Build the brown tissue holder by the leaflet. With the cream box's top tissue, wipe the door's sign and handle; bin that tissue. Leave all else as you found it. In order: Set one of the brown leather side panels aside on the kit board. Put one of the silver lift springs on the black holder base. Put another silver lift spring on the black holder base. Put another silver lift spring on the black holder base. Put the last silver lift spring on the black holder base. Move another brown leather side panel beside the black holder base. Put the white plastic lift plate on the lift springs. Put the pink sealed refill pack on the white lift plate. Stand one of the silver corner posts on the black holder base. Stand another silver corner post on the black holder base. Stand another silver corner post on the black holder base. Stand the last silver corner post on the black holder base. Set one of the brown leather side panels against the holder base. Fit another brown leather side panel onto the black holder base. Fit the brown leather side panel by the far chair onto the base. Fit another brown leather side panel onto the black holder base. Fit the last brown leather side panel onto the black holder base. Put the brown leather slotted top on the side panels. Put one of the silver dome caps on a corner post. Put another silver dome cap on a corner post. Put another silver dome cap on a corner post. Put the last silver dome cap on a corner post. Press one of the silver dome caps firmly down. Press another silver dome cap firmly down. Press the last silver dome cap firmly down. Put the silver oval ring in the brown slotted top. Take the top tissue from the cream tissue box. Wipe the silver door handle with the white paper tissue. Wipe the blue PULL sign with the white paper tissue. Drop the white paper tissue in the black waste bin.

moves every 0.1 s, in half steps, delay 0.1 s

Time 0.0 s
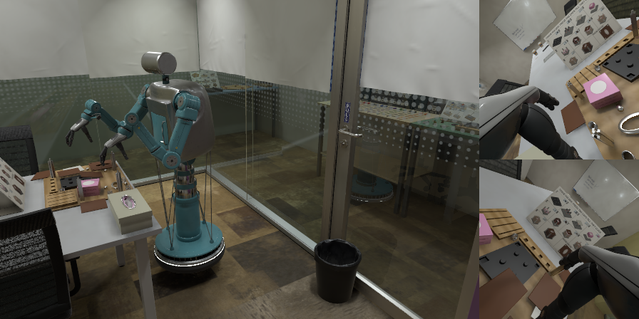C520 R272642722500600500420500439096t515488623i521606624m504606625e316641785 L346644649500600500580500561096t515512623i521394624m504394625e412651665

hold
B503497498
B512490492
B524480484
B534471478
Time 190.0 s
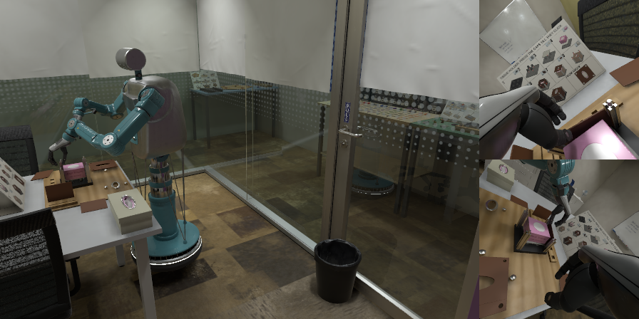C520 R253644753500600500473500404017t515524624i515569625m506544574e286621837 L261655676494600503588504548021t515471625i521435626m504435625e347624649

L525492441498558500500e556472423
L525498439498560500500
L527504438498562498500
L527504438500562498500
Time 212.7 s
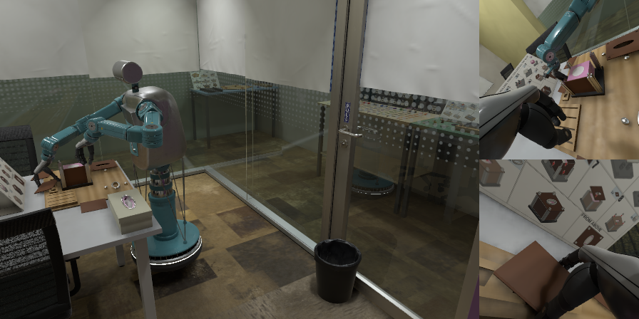C520 R237687683524596513404525490095t515493625i521604625m504603625e273622747 L314644644500600500596500473016t515469624i521438625m504437626e405605615

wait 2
Rt500517503i499491503m500494501
Rt500523503i499487503m500491501
R498496498t500523503i499486503
R496484498t500523502
R494474496e492482500
R494472496m500491500e490476501
R494474496e492478498
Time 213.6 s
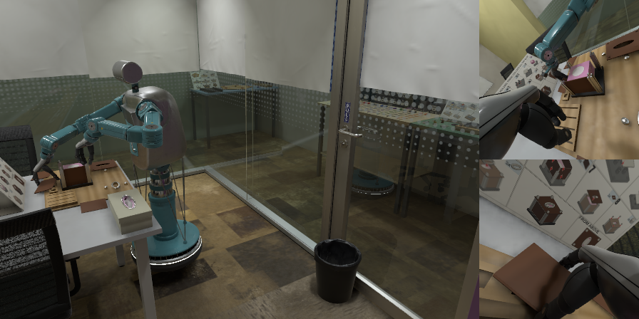C520 R237684682524596513404525490094t515494625i521603625m504603626e272619747 L314644644500600500596500473016t515469624i521438625m504437626e405605615

R494474496e494478498
R496478498
hold
hold
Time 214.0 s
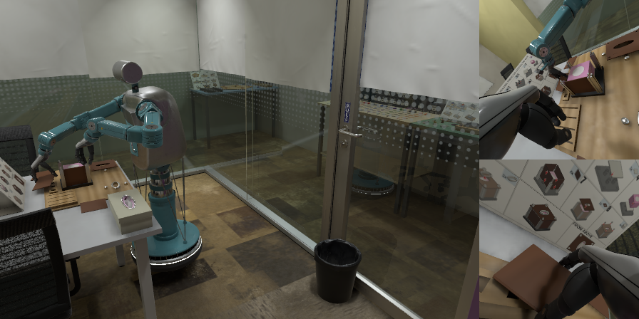C520 R235679682524596513404525490094t515494625i521603625m504602625e270616747 L314644644500600500596500473016t515469624i521438625m504437626e405605615

hold
hold
Le498520502
Le496534504
Le494542506
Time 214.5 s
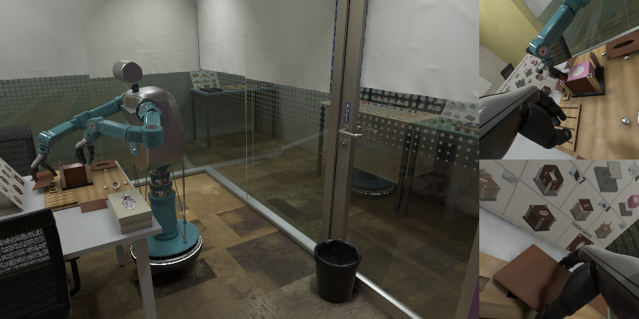C520 R236679682524596513404525490094t515494625i521603625m504602625e270616747 L314644644500600500596500473016t515469624i521438625m504437626e404608615

Le490546509
Le487554513
Le483562517
Le477568521
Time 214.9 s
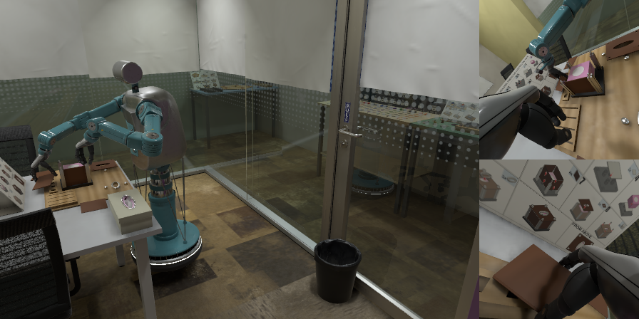C520 R235679682524596513404525490094t515494625i521603625m504602625e271616747 L314644644500600500596500473016t515469624i521438625m504437626e402619618

R500500500 Le471572526
Le466574530
Le466564530
hold
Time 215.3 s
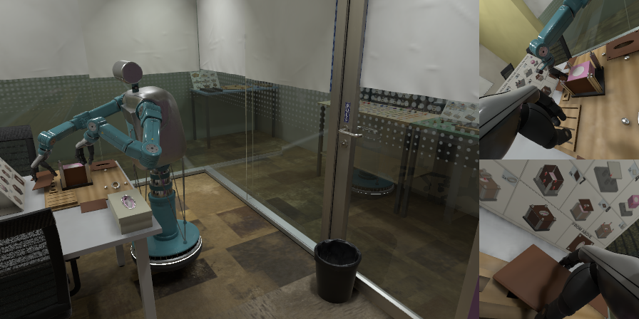C520 R236679681524596513404525490094t515494625i521603625m504602625e271616747 L314644644500600500596501473016t515469624i521438625m504437626e398631622

hold
hold
hold
R500490498e508502500 L500490500e506482496
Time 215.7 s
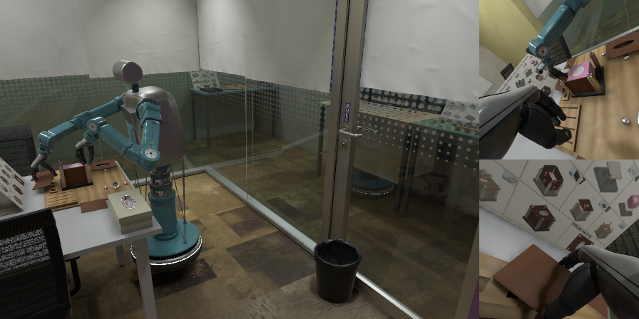C520 R235679682524596513404525490094t515494625i521603625m504602625e271616747 L314644644500600500596500473016t515469624i521438625m504437626e395635624

R500470498498500502500e520494497 L500474500e516450491
R500454500e530480494 L502456500e521426489
R500446502e534468490 L502446502500500502500e517420489
R502450502e531464488 L500448500e512428491
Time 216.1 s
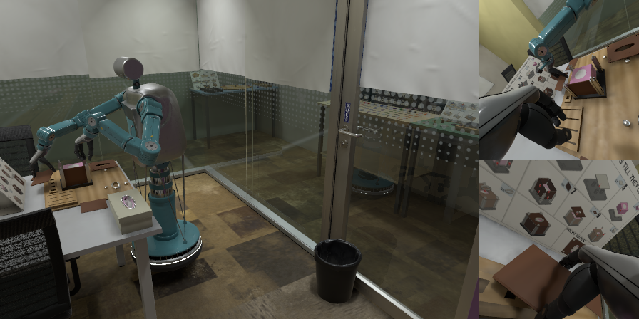C520 R235670681523596513403524490094t515494625i521603625m504602625e276612746 L314636644499600499596500473016t515469624i521438625m504437626e398622622

R500454500e531460486 L498454500e510436495
R500460500e533454482 L500458500e508440498
R500472500e537448478 L500470500e512444501
R502490500502500500500e529464480 L498486498500500500500e510460499
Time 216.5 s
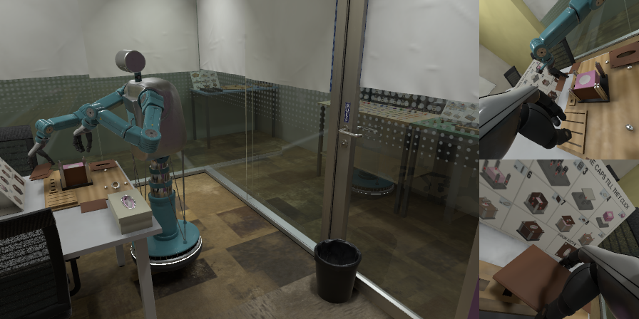C520 R235662681523596513404524490094t515494625i521603625m504602625e281605743 L314628644499600500596501473016t515469624i521438625m504437626e400612621

Re513488489 L500500498
R498502498500500500500
Rt499523502i500486503m501491501
L500496502500500500500
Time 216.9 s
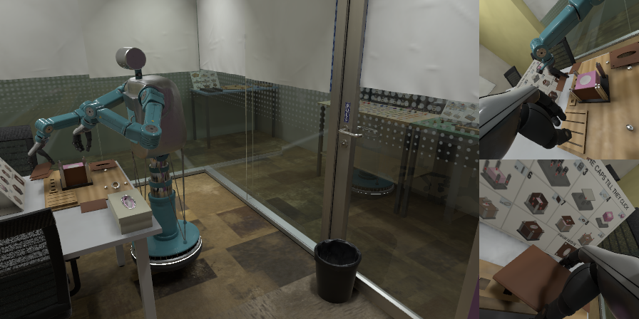C520 R235662681524596513404525490094t515494625i521603625m504602625e284601741 L314627644500600500596500473016t515469624i521438625m504437626e401607621

L500496502t500502500i500498500m500498500
L492484508502506502500t500507500i500493500m500493500
L483470519506516504500
L468468536510530507500
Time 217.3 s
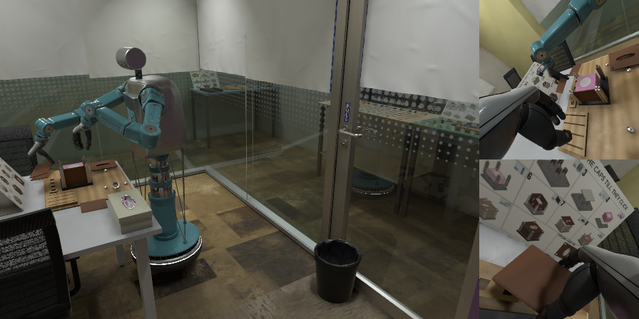C520 R236662681524596513404525490094t514494624i522603625m505602625e284601741 L312624646498600502595502468027t515474624i521432625m504432625e398607621

L455476551513544511500
Rt502523503i499487503m500491501 L447482559515550513500
L445484561517550515500
L445484561517552515500
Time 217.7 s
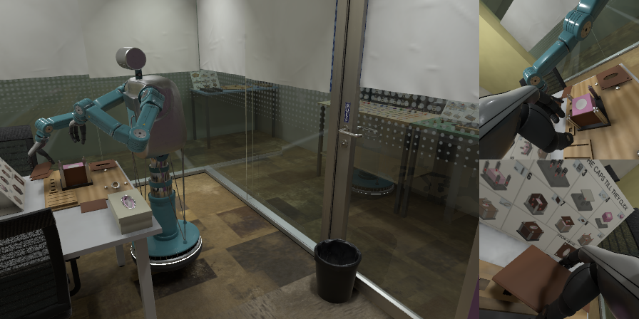C520 R235662681523596513404525490094t514494625i521603625m504602625e284601741 L301619658492599514578515439030t515476624i521431625m504431626e382612624

L445484561515552515500
L443484561515550515500
L443484561517550513500
L445482561517550513500
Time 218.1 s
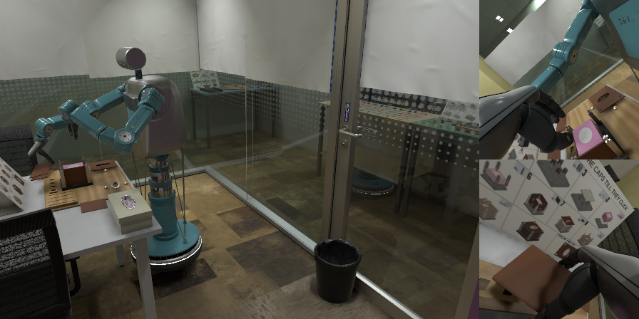C520 R235661681523596513404525490094t515494625i521603625m504602625e284601741 L289616672490595529547530417030t515476624i521431625m504431626e363614631

L447484557515548513500
L455488549513540511500
R500496500 L464490538509532510500
R500474500 L481494523504518506500
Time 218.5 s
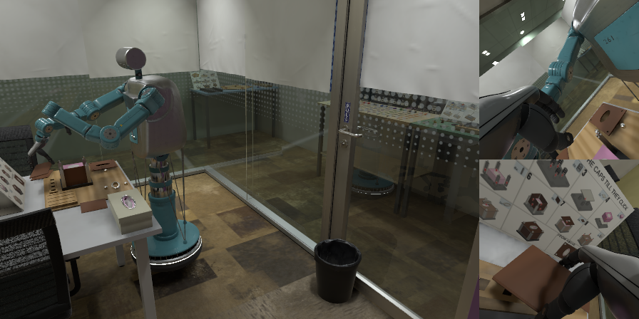C520 R235661681524596513404525490094t515494625i521603625m504602625e284601741 L280613682493591540520541411030t515476624i521431625m504431626e349612638

R500446500e479488515
R500424500e469472518 L500500500
R500416502e467462518
R502420504496494500500e462470532
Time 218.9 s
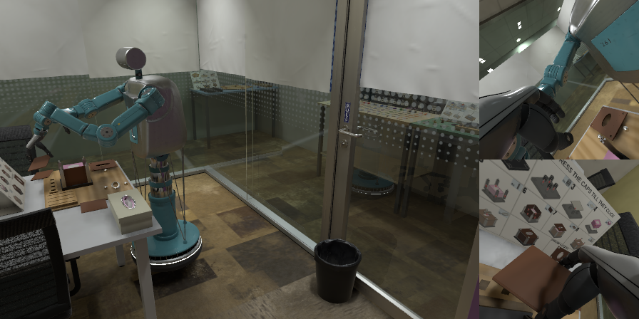C520 R235649681523596513403524490094t515494625i521603625m504602625e281598743 L279612684494591542515542410030t515476624i521431625m504431626e345611641

R508430506488488505500e453486551
R519456509478478509500e450518577
R525482513471468514500e455546593
R527496515465464516500
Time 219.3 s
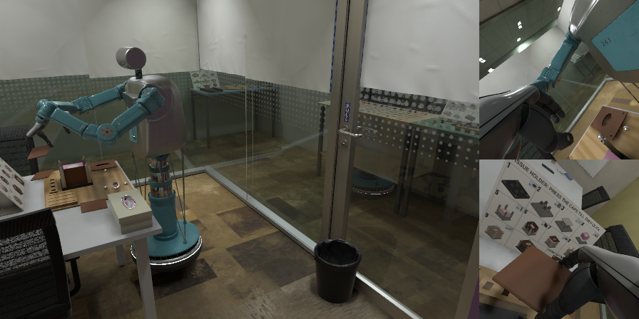C520 R238637682515599502405515472094t515494625i521603625m504602625e269599759 L279612684493591541515542410030t515476624i521431625m504431626e345611641

R529496514463462516500
R531496516461460516500
R531496516461460518500
R533496514461458518500
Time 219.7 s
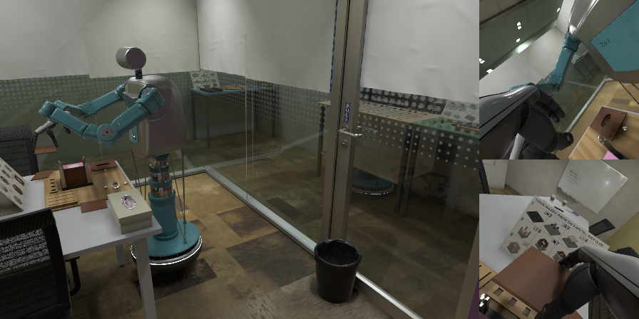C520 R244636685507597478416494446093t515494625i521603625m504602625e265610780 L280613684493591541514541410030t515476624i521431625m505431625e345611641

R537500514459456524500
R529500516459458524500
R527498515459460522500e513522585
R525498515459460520500
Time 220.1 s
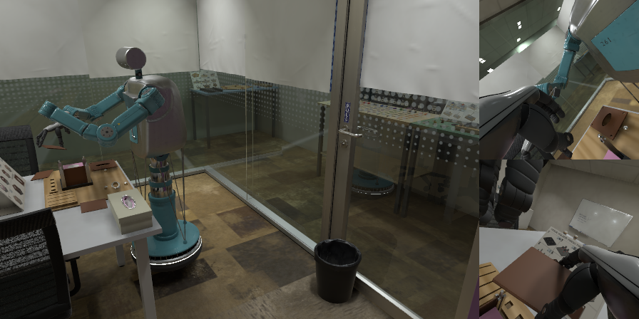C520 R250635687503589455436467431093t515494625i521603625m504602625e267616795 L279612684493591541515542410030t515476624i521431625m504431626e345611641

R527500515461460518500
R527500513461460518500
R525500511461460518500
R523498511461460518500
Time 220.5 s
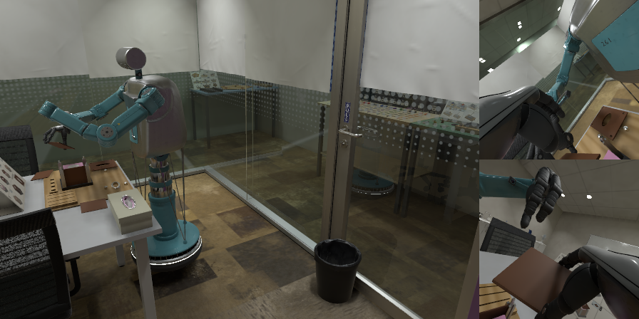C520 R257635689509572431467437430093t515494625i521603625m504602625e268614811 L279612684493591541515542410030t515476624i521431625m504431626e345611641

R521498513461460516500
R519498515461460516500e473450481
R521498513463460518500e486482471
R523500509469464516500e492498466
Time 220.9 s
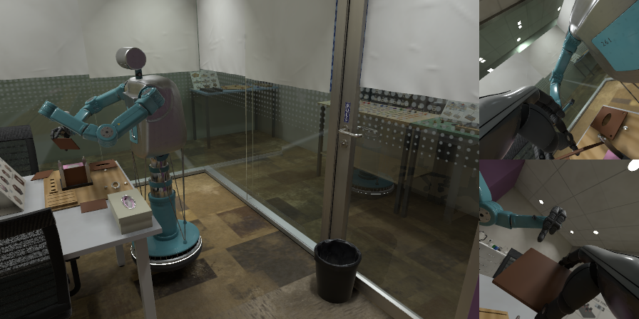C520 R262634692522552418495416446093t515494625i521603625m504602625e263604808 L279612684494591541515542410030t515476624i521431625m504431626e345611641

R518498505475472511500e496504466
R512500503484482507500
Rt502522503m500491501
hold
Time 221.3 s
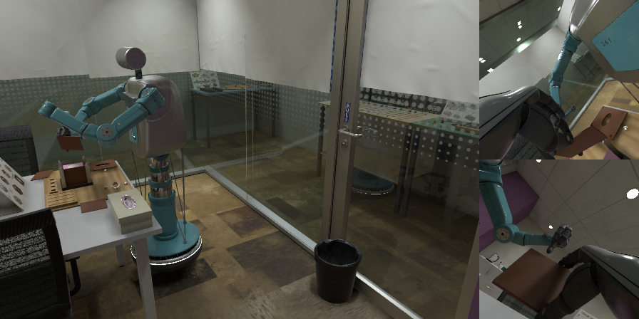C520 R265633692531543415508410457093t515494625i521603625m504602626e262605804 L279612684494591541515542410030t515476624i521431625m504431626e345611641

hold
L492514502500508506500
L484528505499514510500
L482538507499516510500
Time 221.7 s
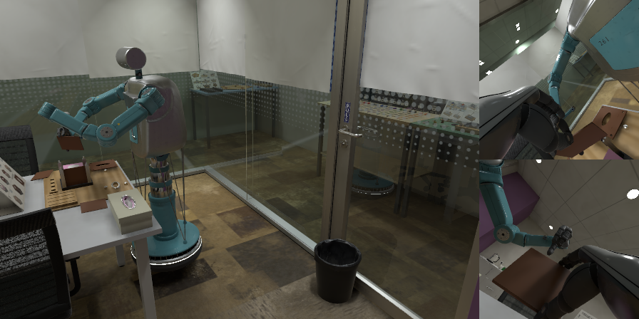C520 R265633692531544415508410457093t516494625i521603625m504601626e262605804 L277615684492591542509542410030t515476624i521431625m504431626e343611642

L484538509498514508500
L489536511498508504500
Rt500522503 L495530512498504502500
L498518508
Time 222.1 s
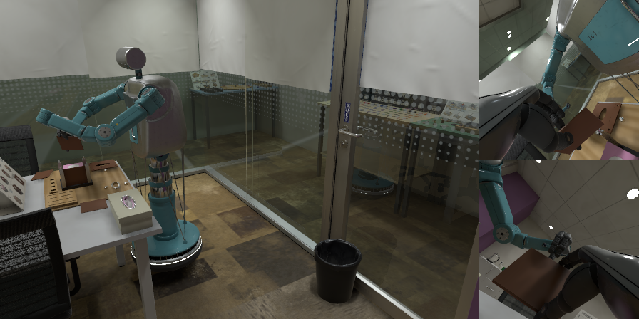C520 R265633692531544415507410457093t516494625i521603625m504601626e262605804 L275623686492591541501542409030t515476624i521431625m504431626e341612645

L500506504
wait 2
Lt500497500i500502500m500503500
Rt499522503 Lt500494500i500504500m500506500
Li500504500
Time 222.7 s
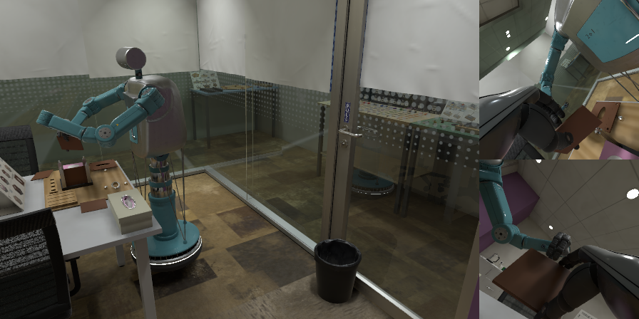C520 R265633692531544415507410457093t516494625i521603625m504601626e262605804 L275624687492591541501541409025t515473624i521432625m504433626e341613646

Lt500495500i500505500m500506500
Lt500496500i500505500m500506500
Lt500496500i500505500m500506500
Lt500496500i500505500m500506500
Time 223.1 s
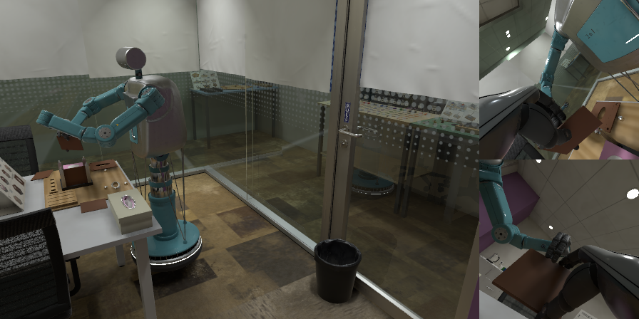C520 R265633692531544415507410457093t515494625i521603625m504601626e262605804 L275624687492591541501541409013t515468624i521438625m504441626e341613646

Lt500496500i500505500m500506500
Lt500496500i500505500m500506500
Lt500495500i500505500m500505499
Lt500495500i500505500
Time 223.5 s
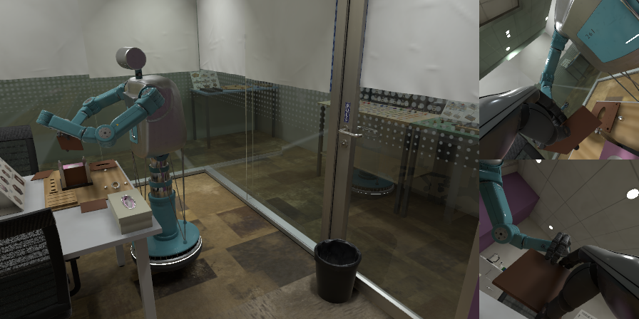C520 R265633692531544415507410457093t515494625i521603625m504601626e262605804 L275624687492591541501541409004t515464625i521443626m504446626e341613646

Lt500500499i500505500m500501499
Lt501493497i500504498m501504498
Lt501485494i499507496m501507497
Lt502479492i499510495m501508496
